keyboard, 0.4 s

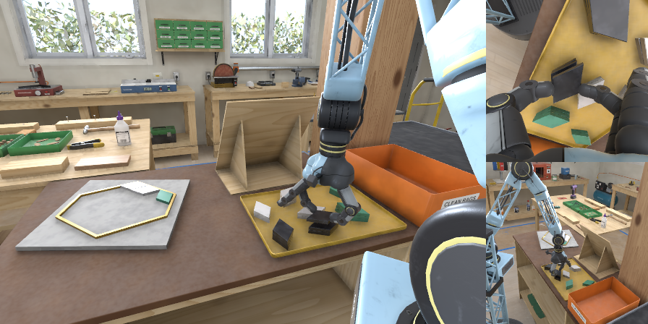R 213 399 580, 0 100 1, -72 0 70, 38, tips 0 -33 158, 30 113 167, 0 29 160, -30 115 164. Base. Camera 1329, 0 39 92, 100 -1 0

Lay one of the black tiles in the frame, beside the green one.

> a77 r16 w20 q7 x15 ring 0 -1 1
